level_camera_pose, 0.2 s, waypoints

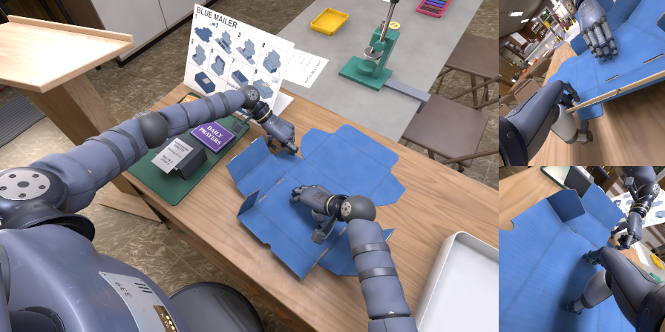R 139 778 315, 0 100 2, -64 -2 77, 96, tips 16 -7 123, 21 106 124, 4 106 125, -13 107 121, -28 104 102. L 79 777 536, 15 98 -9, -84 17 52, 25, tips 16 -19 107, 16 -75 107, 6 -43 74, -10 -40 66, -22 -39 60. Base. Camera 794, -4 85 53, 100 4 0
R535694329500600502436498577096t500500500i500500500m500500500r500500500l500500500 L520694384515598491416517552025t500500500i500500500m500500500r500500500l500500500 B500500500

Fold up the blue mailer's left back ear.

R535697328500600500436500577096t500499500m500504500l499500500 L520695384515598491416517552025r500500501l501500500
